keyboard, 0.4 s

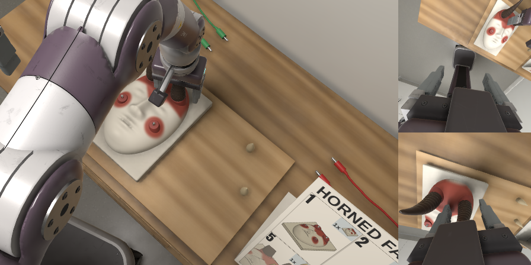R 0 756 372, -1 100 0, 97 1 -24, 68. L -281 492 300, 0 100 0, 91 0 -42, 94. Base. Camera 857, 6 94 35, 100 -6 0

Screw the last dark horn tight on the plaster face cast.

R> q2 x67
